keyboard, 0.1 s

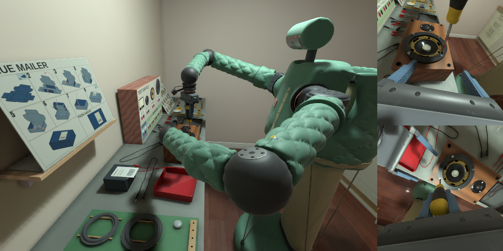R 6 336 937, 1 100 0, -55 0 83, 29. L -23 460 861, 29 53 80, 94 0 -35, 110. Base. Camera 1443, 0 40 92, 100 -1 0

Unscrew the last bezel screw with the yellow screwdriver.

R> e12 x10
